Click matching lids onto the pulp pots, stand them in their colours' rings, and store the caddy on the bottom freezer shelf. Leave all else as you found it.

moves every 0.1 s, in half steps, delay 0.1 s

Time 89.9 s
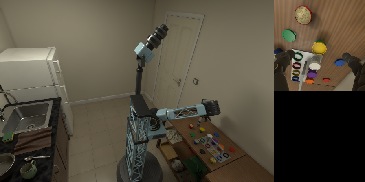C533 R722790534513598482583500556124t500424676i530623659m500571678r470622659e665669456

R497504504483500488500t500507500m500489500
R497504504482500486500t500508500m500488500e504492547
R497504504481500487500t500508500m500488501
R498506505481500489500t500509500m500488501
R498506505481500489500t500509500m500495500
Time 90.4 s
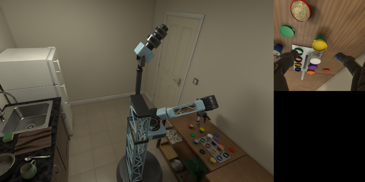C533 R722792535523591467583500556098t500433676i530623659m500555678r470622659e666666469

R497504504481498487500t500509500m500495500
R497506504481498487500t500509500m500496500
R497504504481500489500t500509500m500496500e507508548
R497506504483500488500t500509500
R499506503482500486500t500501500m500496500
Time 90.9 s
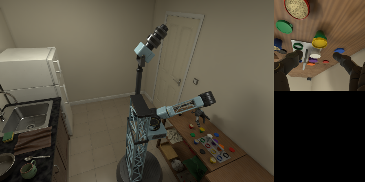C533 R721793536533582452582500557077t500445676i530623659m500546678r470622659e667666482

R498506505481500487500t500507499i500499500m500486498r500500499
R498506505481500489500t500502500i500502498m500500499r500503497
R499508503481500489500m500501500r500503497
R498506501481500487500t500502500i500503497m500507501e508522545
R497506504481500487500i500505496r500505496
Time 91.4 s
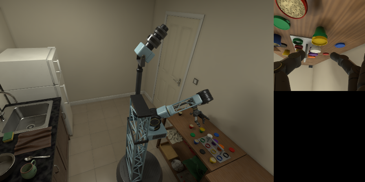C533 R721794536540570441583500556064t500451676i530620661m500539677r470620661e668669495

R497506504481500489500
R497506504481500489500
R497508504481500487500
R499506503482500486500
R499506503483500488500
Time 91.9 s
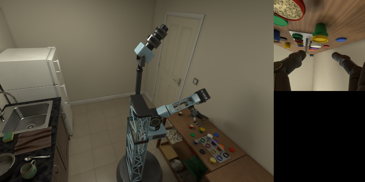C533 R721795537548553430583500556068t500453676i530623658m500544678r470625657e670675508

R498506501481500489500e505532539
R498506501481500489500
R498504501
R498502501496500497500
hold
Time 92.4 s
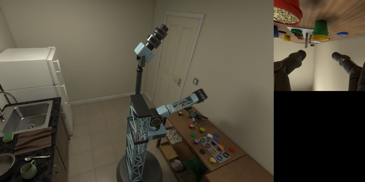C533 R721797537552538423583500556068t500453676i530623658m500544678r470625657e671682517

hold
R508516489
R514534478
R517542474
R514536478
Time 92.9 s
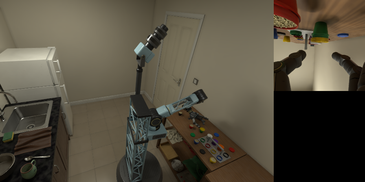C533 R722800535552537423583500556068t500453676i530623658m500544678r470625657e672684517

R509528482e511520490
R510526484e511520490
R509526487e510520493
R507522488
R505512491
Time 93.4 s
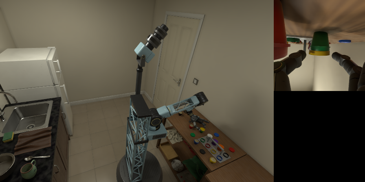C533 R725808530552537423583500556068t500453676i530623658m500544678r470625657e674690515

hold
hold
hold
Rt500504500i500501499m500496500
R500498500t500507500m500493500
Rt500510500m500490500
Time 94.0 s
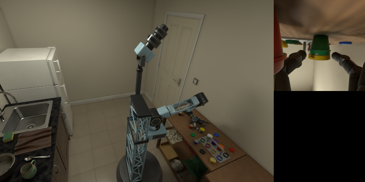C533 R726810529552537423583500556065t500454676i530623658m500542678r470625657e675691515

Rt500506500i500502498m500495500
Rt500505500m500494500
Rt500502500i500502498m500495499r500499501
Rt500507499i500499500m500487497r500496504
Rt500512497i500495504m500480494r500493506
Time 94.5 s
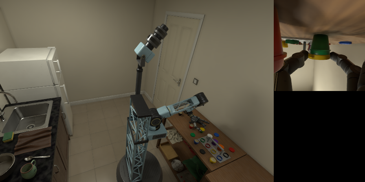C533 R726810529552537423583500556052t500460676i530622660m500536678r470625657e675691515

Rt500514497i500493506m500479494r500491507
Rt500515496i500494505m500479494r500490508
Ri500495503r500493505
Ri500495503
Rr500498501
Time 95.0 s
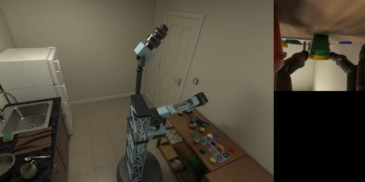C533 R726810529552537423583500556049t500462676i530609670m500534678r470610669e675691515

R500496500t500514497r500496502
R500482500i500504497r500495503
R500466500498498501500i500505497r500494503
R504458503495496509500r500494503
R507460506492494519500e491470486
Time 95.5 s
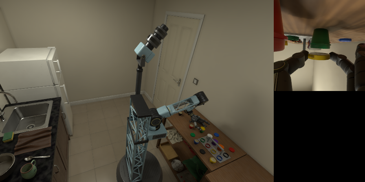C533 R726805529553537424582501557049t500462676i530604673m500534678r470603673e674688515

R511466508486490535500r500495502e493476486
R513468509479484545500e492476488
R514472516479480550500r500495502e492478493
R514474516479480550500e493482494
R514478511480480551500e495486494
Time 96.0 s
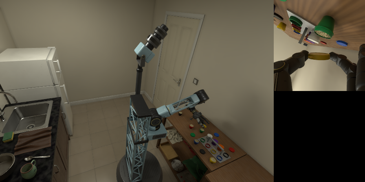C533 R729797532548544424567538564049t500462676i530608670m500534678r470596675e672681512

R514480511482478551500e498490490
R515482513482478551500e498492492
R515482513481478549500e500496496
R515484513481478549500e502502499
R517488512482478551500e503506501
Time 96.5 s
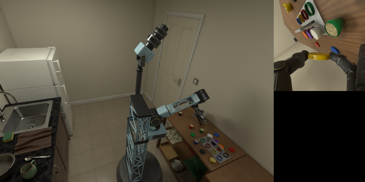C533 R733792536541551424528572563049t500462676i530608670m500534678r470595676e671678510

R515492513481474549500e502508504
R515492513480470547500e502506504
R513494514479470545500e503508505
R515496513481470544500e503508507
R515500513481468544500e503510507
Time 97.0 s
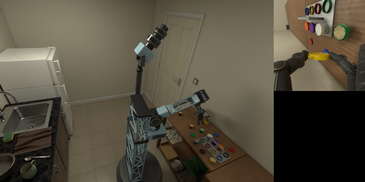C533 R736790539536554424478584549049t500462676i530608670m500534678r470595676e672680511

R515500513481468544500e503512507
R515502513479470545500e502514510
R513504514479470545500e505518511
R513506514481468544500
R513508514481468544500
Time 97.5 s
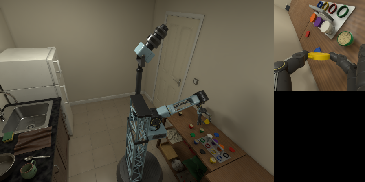C533 R740790543534555424434572522049t500462676i530608670m500534678r470595676e673683513

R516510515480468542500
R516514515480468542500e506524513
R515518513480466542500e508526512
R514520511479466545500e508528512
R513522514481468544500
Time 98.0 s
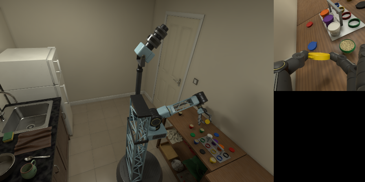C533 R744794546535555424409540487049t500462676i530608670m500534678r470595676e674689516

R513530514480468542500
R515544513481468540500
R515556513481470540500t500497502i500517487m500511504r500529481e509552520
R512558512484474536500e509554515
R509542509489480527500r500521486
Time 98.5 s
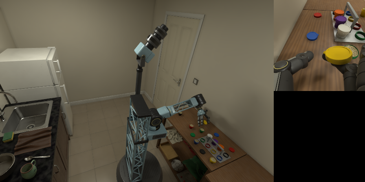C533 R748805550534555424409499458028t500471674i530615665m500523676r470609668e675699521

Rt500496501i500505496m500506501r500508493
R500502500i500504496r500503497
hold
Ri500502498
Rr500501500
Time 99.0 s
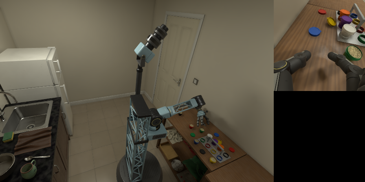C533 R749809551535555424413489453044t500466676i530624657m500533678r470624657e676703523

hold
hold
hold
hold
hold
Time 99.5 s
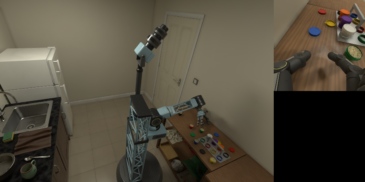C533 R749809551535555424413490453044t500466676i530625657m500533678r470625657e676703523

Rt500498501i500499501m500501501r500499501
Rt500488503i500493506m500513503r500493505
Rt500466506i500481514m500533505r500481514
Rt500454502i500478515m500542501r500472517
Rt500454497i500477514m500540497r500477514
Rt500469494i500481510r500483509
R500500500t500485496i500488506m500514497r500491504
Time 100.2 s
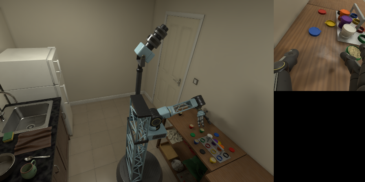C533 R749809551535555424413490453126t500424681i530603672m500574682r470599674e676703523

Rt500492497m500508498
Rt500495498
R500492500504500503500t500500499i500496500m500499499r500497500
R500472500513502505500t500505500i500493500m500493500r500494500
R500452496524504509500t500509500i500491500m500490500r500491500
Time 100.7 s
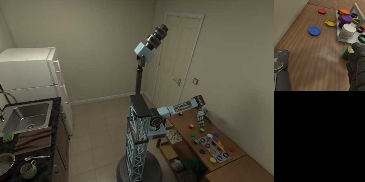C533 R749808551534556424413489453152t500408676i530590678m500589678r470589678e676703522

R503442492529504511500t500510500i500490500m500490500r500490500
R506444488532506511500t500510499i500490499m500490499r500490499e501446422
R506454484531510510500t500508499i500490499m500490499r500490499e501458418
R506464475529516506500t500507500i500490500m500490500r500490500
R506476471528524502500t500506499i500490500m500490500r500490500
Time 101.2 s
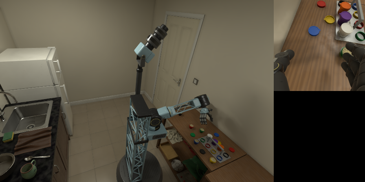C533 R749796549526575439411494455127t500422676i530574678m500572678r470574678e676689506

R508482470527530501500t500507499i500489500m500489500r500489500
R509488467527532501500t500508499i500488500m500488500r500488500
R507492463526530499500t500509500i500488500m500488500r500488500
R508492461526530499500t500509500i500488500m500488500r500489500e501496431
R508492461526530499500t500509500i500489500m500489500r500489500e500498429
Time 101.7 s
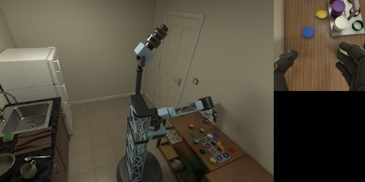C533 R751792541512588454402502478100t500432676i530557678m500556678r470557678e676685490

R509492458524532500500t500510500i500495500m500495500r500495500e496498431
R508494461524532500500t500510500i500495500m500496500r500495500
R508492461526530499500t500511500r500497500
R507494459526530499500t500510500i500497500r500497500
R507494459526530499500t500503500i500497500m500497500r500497500
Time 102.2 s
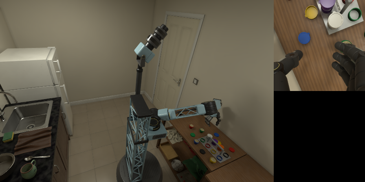C533 R753790532503596473400505507077t500445676i530547678m500546678r470547678e675684472

R508498461526530499500i500499500m500499500r500499500
R508500461526530499500t500502500
R508500461523530498500t500506500i500497500m500498500r500498500e487510431
R508502461517534499500t500501500i500501500m500501500r500500501
R507504463511536499500t500501500i500501500m500501500r500499500
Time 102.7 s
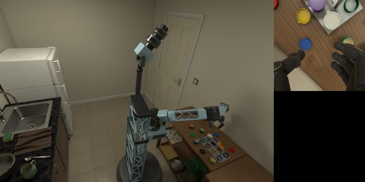C533 R755790522500600495407502536070t500451676i530544678m500544678r470545678e672684453

R507508463504538500500t500501500i500501500r500501500
R509510463500538500500t500501500
R508512461500538500500
R509512463500538500500
R509512463500538500500e498504486
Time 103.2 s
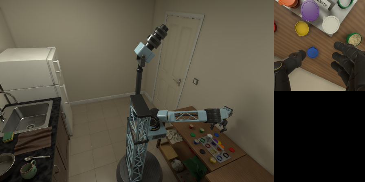C533 R757792512500600500424500565069t500453676i530545678m500545678r470545678e669683448

R509514463500540500500
R509516463500540500500
R509514463500538500500
R510514464500538500500
R511516462500540500500
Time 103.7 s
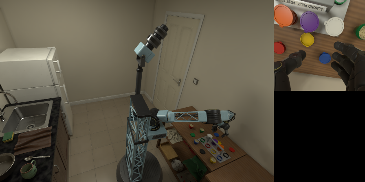C533 R759796502500600500453500588069t500453676i530545678m500545678r470545678e669683445

R509516463500540500500
R510514464500538500500e498506490
R509512467500534500500
R507512472500528500500
hold
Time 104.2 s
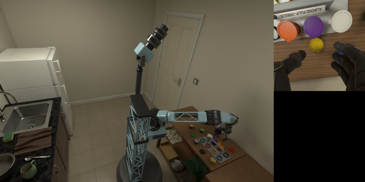C533 R762799493500600500483500599069t500453676i530545678m500545678r470545678e668684443

hold
hold
R500520500
R500540500
R500556500
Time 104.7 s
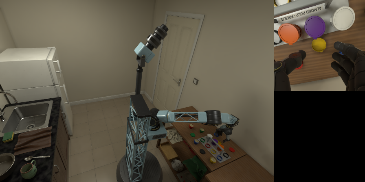C533 R762802491500600500492500600069t500453676i530545678m500545678r470545678e669685443

R501558502
R498550501e510530498
R500540500e507526497
R499532498e506520499
R500526500e505514502
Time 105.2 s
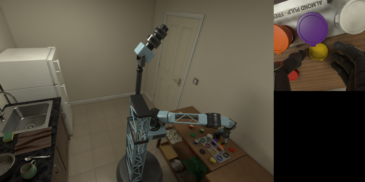C533 R762815491500600500492500600069t500453676i530545678m500545678r470545678e672693443

R500516500e504510500
hold
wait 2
R500506500t500504500i500497500m500497500r500497500
Rt500507500i500493500m500493500r500493500
Rt500510500i500490500m500490500r500490500
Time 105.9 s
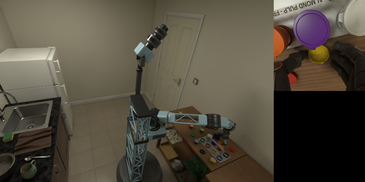C533 R762818491500600500492500600068t500453676i530545678m500544678r470545678e672694443

Rt500501500i500499500m500499500r500499500
Rt500505499i500498500m500498500r500499500
Rt500506499i500498500m500498500r500498500
hold
Rt500505500
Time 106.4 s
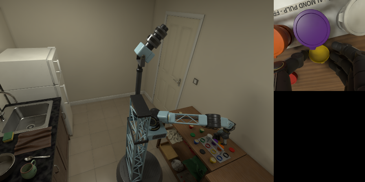C533 R763818491500600500492500600055t500460675i530539678m500538678r470538678e672694443

Rt500504500i500497500m500498500r500498500
Rt500504500m500497500r500498500
Ri500497500r500498500
Rt500504500m500496500
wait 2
R500494500i500498500r500498500
R500472500
R498440501t500504499i500498500m500494499
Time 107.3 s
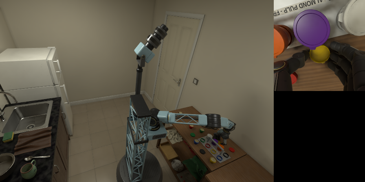C533 R763818491500600500492500600052t500462676i530535678m500538678r470535678e672694443

R495412504t500505499r500498500
R481416520500510500500e478440504
R460440546500528500500i500499500e479440512
R442466565499540503500m500493499e482440526
R434482575501546502500e484442536
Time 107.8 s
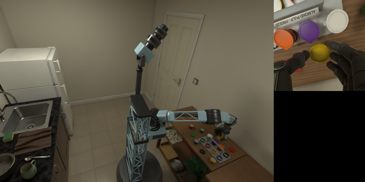C533 R758800495501600500501500600051t500463676i530533678m500538678r470532678e667681444

R430490577501546502500e484446541
R429492575500546500500e485450543
R432492576501544502500
R431494574501544502500
R441494563501538502500
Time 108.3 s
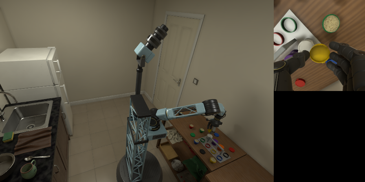C533 R740797515501600500542500591051t500463676i530533678m500537678r470532678e663666455

R455494550501528502500
R473498528501518502500
R490500511
hold
hold
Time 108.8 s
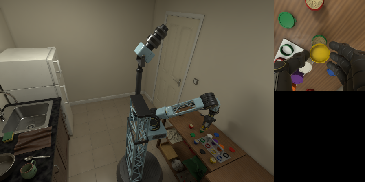C533 R730796526500600500561500579051t500463676i530533678m500537678r470532678e660659464

hold
R491518504
R482534509
R482540509e512514506
R489532505e510514502
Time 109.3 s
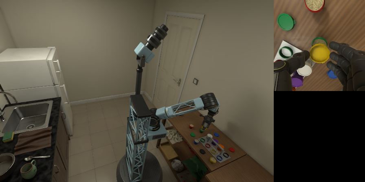C533 R728800527500600500561500579051t500463676i530533678m500537678r470532678e661660465

R495528503e510514502
R498524501e508512503
R500514500e505508502
Re503502501
hold
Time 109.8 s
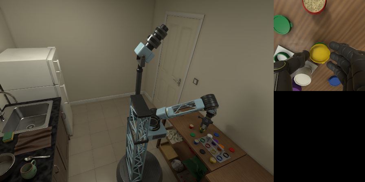C533 R727807528500600500561500579051t500463676i530533678m500537678r470532678e664663465

R500504500
Rt500504500m500495500
R500502500t500501500m500498500
R500500500t500499500m500501500
Ri500501500r500501500
Rt500499500i500502500m500501500r500502500
Rt500499500m500501500
Rt500497500i500504500m500503500r500504500
Rt500492500i500508500m500506500r500509500
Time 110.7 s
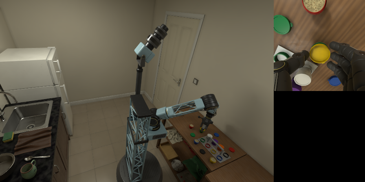C533 R727807528500600500561500579055t500461676i530534678m500539679r470534678e664663465

R500496500t500491500i500510500m500507500r500510500
R500480500t500494500m500505500r500508500
R498460501500502500500m500501500
R493448508500510500500
R486446518500518500500
